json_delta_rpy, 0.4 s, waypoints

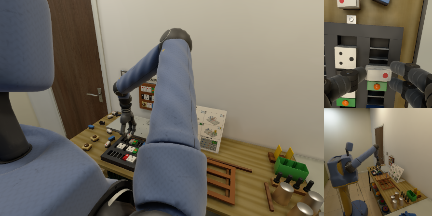R 688 270 96, -1 0 -100, 100 2 -1, 38, tips 0 -31 176, 15 29 178, -15 30 178. Base. Camera -19 -268 738, 82 34 -45, 39 -92 2

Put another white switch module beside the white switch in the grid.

{"arm": {"position": {"x": 0.1, "y": 0.0, "z": -7.3}, "grip": 0.15, "thumb": {"thumb_x": 0.0, "thumb_y": 20.1, "thumb_z": -6.9}, "index": {"index_x": 0.0, "index_y": -15.6, "index_z": -4.8}, "middle": {"middle_x": 0.0, "middle_y": -16.7, "middle_z": -4.8}}, "base": {"forward": 0.1, "left": 0.0, "turn_left": 0.0}}
